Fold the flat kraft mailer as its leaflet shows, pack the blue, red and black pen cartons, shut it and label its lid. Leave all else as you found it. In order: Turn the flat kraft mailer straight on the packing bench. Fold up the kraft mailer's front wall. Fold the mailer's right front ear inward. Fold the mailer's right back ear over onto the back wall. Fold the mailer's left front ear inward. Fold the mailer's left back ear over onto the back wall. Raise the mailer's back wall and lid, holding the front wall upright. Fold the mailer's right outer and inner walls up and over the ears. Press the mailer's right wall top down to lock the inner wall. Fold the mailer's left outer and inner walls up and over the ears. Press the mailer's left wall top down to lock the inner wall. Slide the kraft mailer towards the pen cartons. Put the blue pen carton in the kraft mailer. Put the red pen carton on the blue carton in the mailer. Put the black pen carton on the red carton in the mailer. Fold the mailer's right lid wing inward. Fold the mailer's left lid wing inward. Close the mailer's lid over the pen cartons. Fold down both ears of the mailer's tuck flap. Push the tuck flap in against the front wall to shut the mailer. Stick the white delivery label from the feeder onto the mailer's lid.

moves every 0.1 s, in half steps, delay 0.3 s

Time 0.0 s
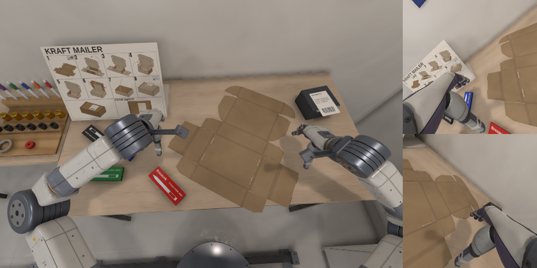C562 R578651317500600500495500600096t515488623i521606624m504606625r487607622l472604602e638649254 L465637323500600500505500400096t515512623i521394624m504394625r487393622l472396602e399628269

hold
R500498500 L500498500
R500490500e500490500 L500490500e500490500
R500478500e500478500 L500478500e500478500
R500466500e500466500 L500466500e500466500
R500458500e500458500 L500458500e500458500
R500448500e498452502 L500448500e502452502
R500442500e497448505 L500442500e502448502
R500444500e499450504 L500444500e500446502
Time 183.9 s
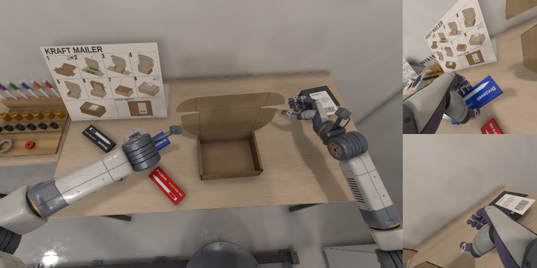C562 R575648356424541550557505582046t515516625i521577626m504577625r488578622l472580609e622649235 L452656319499600502553502415047t516484624i520422625m504423625r487423622l473427609e398600250

L621502502498524498500e566522568
L620504510498520500500e576520571
L619506512500518500500t498483497i500510499m501507498e583520568
L619504514500518500500e587518563
R500500500 L619506512500518500500e590518557
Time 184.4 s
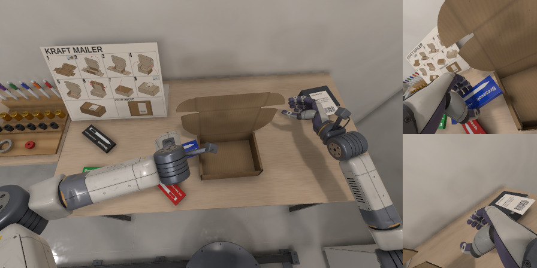C562 R575648356424541550557505582046t515516625i521577626m504577625r488578622l472580610e622649235 L479655315500600502530502405047t516484624i520422625m504423625r487423622l473427609e406603260

L617504514500518500500e591514551
L615506512500518498500e591510545
L605504512500516498500
L580504507502512498500
L540500505502506500500t501482497
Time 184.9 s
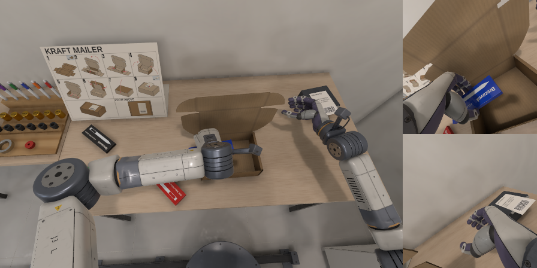C562 R575648356424541550557506582046t515516625i521577626m504577625r488578622l472580609e622649235 L509656319499600501515501401047t514484624i521423626m504423625r487423621l473427609e428607276

L510500501
hold
hold
L500532500
L500564500
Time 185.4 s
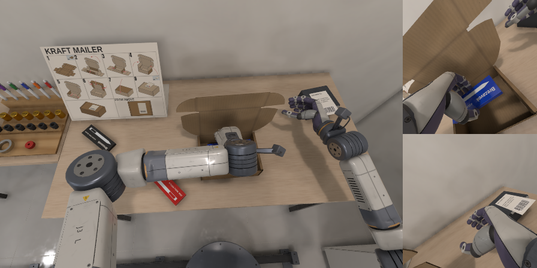C562 R576648356424541550557506582046t515516625i521577626m504577625r488578622l472580609e622649235 L522657320500600502508502400047t514484624i521423626m504423625r487423621l473427609e441608281

L500592500t502482497e504538484
L498594504e506536485
L498584502
L500562500
L500530500
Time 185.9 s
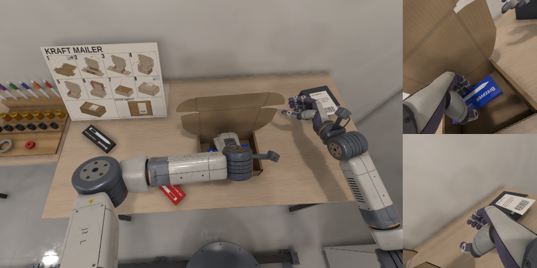C562 R575648356424541550557505582046t515516625i521577626m504577625r488578622l472580609e622649235 L522670320500600502508502400047t515484624i521423626m504423625r487424621l473427609e441613279

hold
L498502500
hold
hold
Lt500491499i500505499m500504499r500501500
Lt499500500i500500501m500500501r500501500
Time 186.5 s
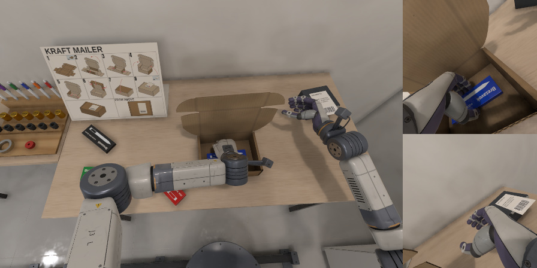C562 R575648356424541550557506582046t515516625i521577626m504577625r488578622l472580609e622649235 L521680320500600502508502400047t515484624i521423626m504423625r487424621l473427609e443619277

Lt500502500i500498500m500498500r500498500l500498500
Lt500504500i500496500m500496500r500495500l500495500
Lt500509499i500490499m500489499r500488500l500486500
Lt500521499i500481499m500479499r500479500l500479497
Lt500517500i500484500m500483500r500482500l500483496
Li500489500
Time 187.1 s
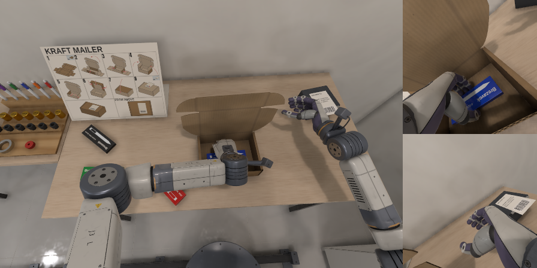C562 R575648356424541550557506582046t515516625i521577626m504577625r488578622l472580610e622649235 L521680320500600502508502400053t515488625i521420626m504420625r487420621l473423609e443619277

Lt500502500i500497500l500495498
hold
L500498500
L500496500
L500474500
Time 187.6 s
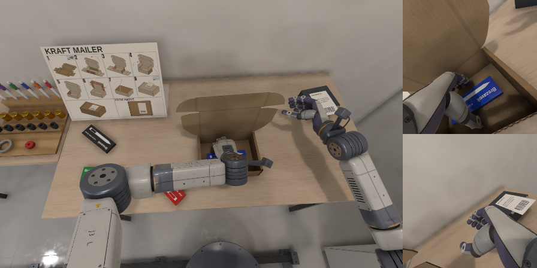C562 R575648356424541550557505582046t515516625i521577626m504577625r488578622l472580610e622649235 L521680320500600502508502400090t515506624i521401626m504401625r487401621l472402605e442619277

L500440500
L496408500500502500500e486454518
L490392497500506500500e478446518
L467406488500514500500e449446504
L432436478498526500500
